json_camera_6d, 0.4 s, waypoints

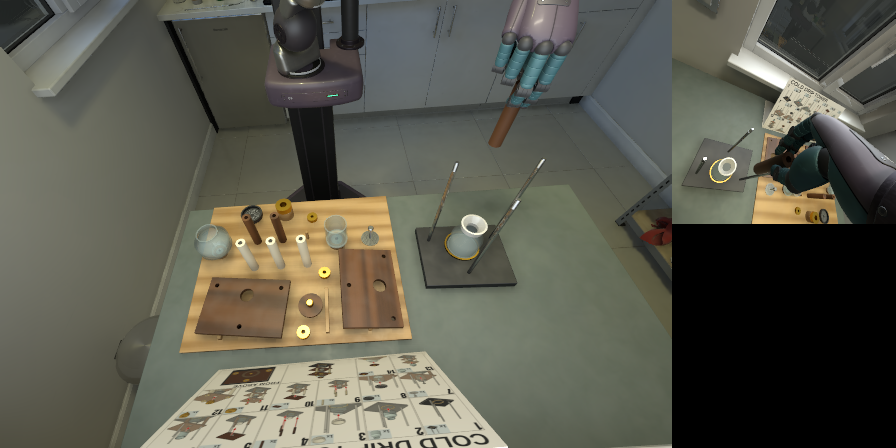R 265 -186 430, 5 56 83, -27 80 -53, 13, tips 16 31 125, 21 59 125, 4 58 125, -10 40 66, -21 39 60. Base. Camera 662, -5 -58 -82
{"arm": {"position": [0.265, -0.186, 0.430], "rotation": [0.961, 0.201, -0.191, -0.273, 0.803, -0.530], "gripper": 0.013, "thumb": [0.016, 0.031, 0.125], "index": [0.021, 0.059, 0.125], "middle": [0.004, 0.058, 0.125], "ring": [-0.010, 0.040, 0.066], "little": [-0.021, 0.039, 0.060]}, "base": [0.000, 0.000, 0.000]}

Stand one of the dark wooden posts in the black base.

{"arm": {"position": [0.355, -0.179, 0.431], "rotation": [0.989, 0.088, -0.116, -0.138, 0.825, -0.548], "gripper": 0.000, "thumb": [0.015, 0.038, 0.123], "index": [0.021, 0.056, 0.125], "middle": [0.005, 0.052, 0.123], "ring": [-0.010, 0.040, 0.066], "little": [-0.021, 0.039, 0.059]}, "base": [0.000, 0.000, 0.000]}
